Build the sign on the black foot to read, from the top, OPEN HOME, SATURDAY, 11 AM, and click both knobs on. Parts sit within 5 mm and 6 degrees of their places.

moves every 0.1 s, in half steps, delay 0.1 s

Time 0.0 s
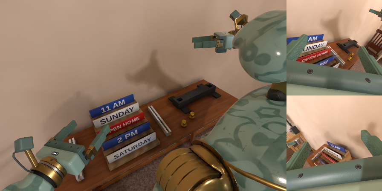C538 R545559408402508520521516596110e652602411 L456584329532507594594486469110e473636249

hold
R497502503501498496500
R492508510501496487485
R492514510500496477500
R498520501501494471471 L501498498
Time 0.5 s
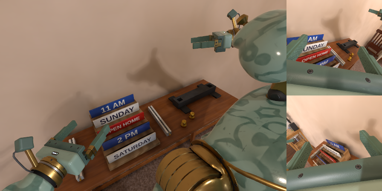C538 R544560409403514518520515597095e651600412 L456584329532507594594486469110e473636249

R505522488501492467500 L501498498
R511522478500490463484
R514520474500490463500
R515520469500490463486
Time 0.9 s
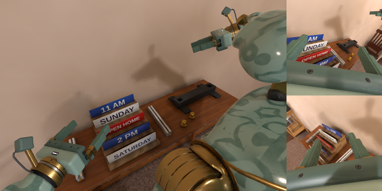C538 R545565406408537512517510598060e650591414 L456584329532507594594486469110e473636249

R518520466500490463500
R519520464500490463500
R521520463500490463500
R523520463500490463500
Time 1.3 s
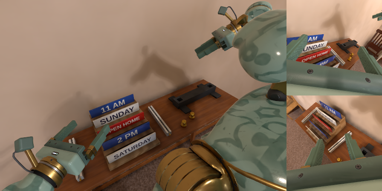C538 R549569400421561507512505599046e648581415 L456584329532507594594486469110e473636249

R523522461500490463500
R525526460500490463497
R525530460502492462500
R526534458502490462500
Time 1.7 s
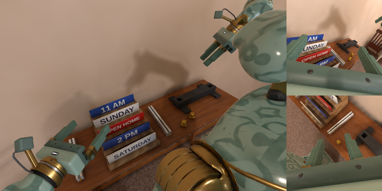C538 R554574392440580502506502600043e643571416 L456584329532507594594486469110e473636249

R526538458501490465500
R527542460499492465500
R522542467501494471500
R516538475501494479500
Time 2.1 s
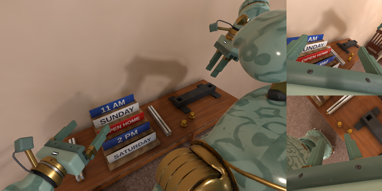C538 R559583383462592500500500600043e638565416 L456584329532507594594486469110e473636249

R511526487501496487500
hold
hold
hold
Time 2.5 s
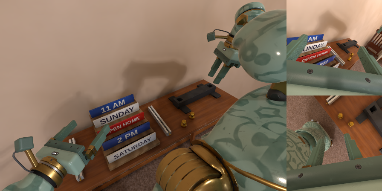C538 R561587381469595500498500600043e635564416 L456584329532507594594486469110e473636249

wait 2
R499500498 L502498501
L503498505499502498500
L507498513499506496500
L513498519501508496500e489506522
L517498526500510494500e487508530
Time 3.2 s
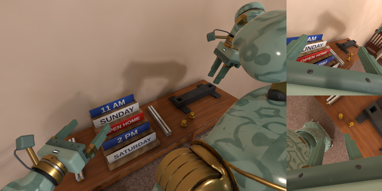C538 R561587381469595500498500600043e635564416 L456584330534507594593485467110e472636250

L523496533498512492500e482506534
L528494536498516492500e479502537
L534494541496518493500e476502542
L539492546496518493500e473498546
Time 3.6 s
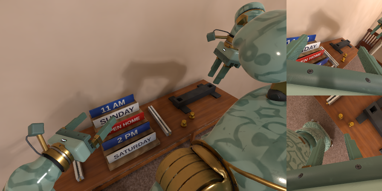C538 R561587381469595500498500600043e635564416 L461583337543506590589480459110e468637257

L546490550494520491500e470496551
L553488552492524492500e468492558
L559488553488524495500e467486563
L565488551487524497500e465480563
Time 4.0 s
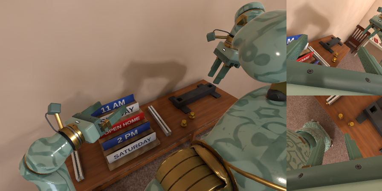C538 R561587381469595500498500600043e635564416 L470581347557507582580473447110e462636268

L571488549485524500500e466474565
L574490546482524501500e466468567
L579494541478524504500e466462567
L580498537477522508500e465456563
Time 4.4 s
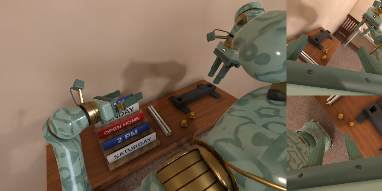C538 R561587381469595500498500600043e635564416 L485579358570515569570466437110e454631281

L579504533474518511500
L576510528473516513500
L572516522472512518500e473436553
L563524518470506520500e473428545
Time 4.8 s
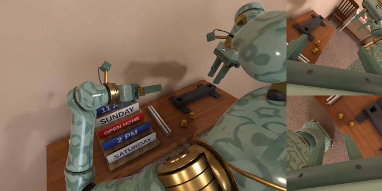C538 R561587381469595500498500600043e635564416 L502580365578532554563458434110e447620295

L554530515469502523500e475426538
L542536512469498525500e480424532
L530542511468492527500e482420525
L517546508468488529500e484420519
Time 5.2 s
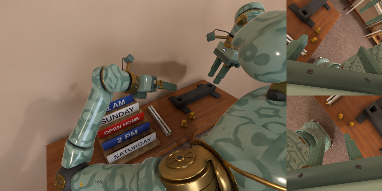C538 R561587381469595500498500600043e635564416 L514586369572556542568455442110e442605303

L503546505470484529500e487422512
L490546503472478528500e491420504
L478544502476474527500e493426496
L467542499478472527500e496430491
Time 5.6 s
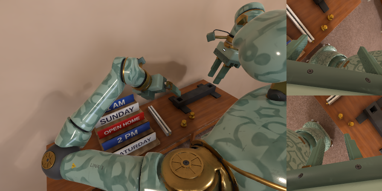C538 R561587381469595500498500600043e635564416 L515597370553577534583460461110e440589306

L458540497480470526500e498432486
L451536496481468524500e500438484
L447530493483468523500e501442481
L442526491485466521500e503446479
